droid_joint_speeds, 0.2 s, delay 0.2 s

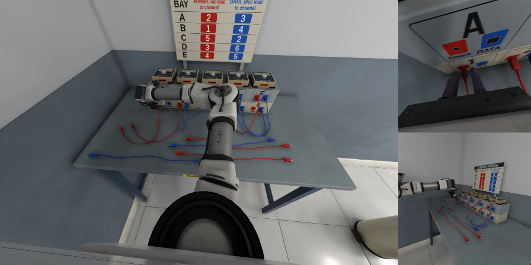R joints 12 99 -103 90 -123 71 87, 866 291 45, 66 1 -75, 1 -100 0, 28. Torso joints 607. Base. Head 5 50. Camera 247 7 544, 64 6 -76, 9 -100 0

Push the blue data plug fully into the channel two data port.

[0.48, 0.16, 0.14, 0.46, 0.09, 0.01, -0.05, 0.75, 0.000, 0.000, 0.000, 0.00, 0.00, 0.00]
